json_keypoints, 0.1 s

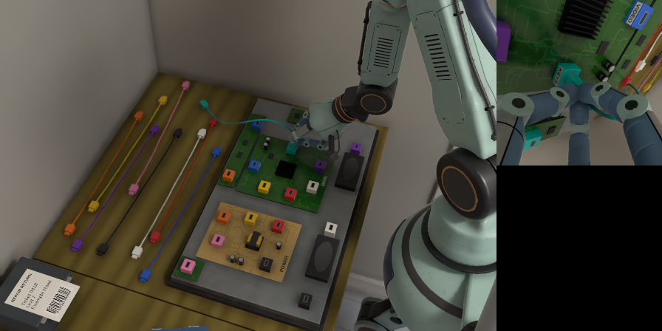R 345 -205 902, 59 -5 -80, 79 -13 59, 0, tips 0 -9 146, 7 2 147, -7 4 148. Base. Camera 149 717 1907, 21 -61 -76, -94 -33 0
{"arm": {"points": [273.3, -199.6, 998.5, 336.6, -203.7, 896.1, 352.6, -206.5, 908.1], "thumb": [0.0, -8.8, 146.0], "index": [6.8, 2.1, 147.2], "middle": [-7.3, 4.2, 147.5]}, "base": [0.0, 0.0, 0.000]}

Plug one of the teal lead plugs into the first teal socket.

{"arm": {"points": [272.9, -199.9, 989.6, 335.8, -204.1, 887.0, 351.7, -206.8, 898.8], "thumb": [0.0, -4.4, 143.7], "index": [-3.4, -1.6, 142.0], "middle": [1.7, -0.6, 142.2]}, "base": [0.0, -0.1, 0.000]}
